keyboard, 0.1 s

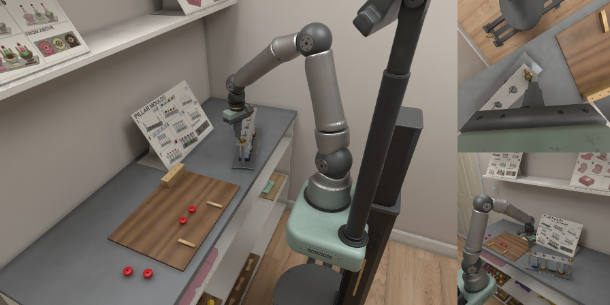R 6 675 1115, 0 100 0, -78 0 -63, 0. Camera 1671, -3 57 82, 100 5 0

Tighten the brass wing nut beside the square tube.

> d6 f2 s2 z17
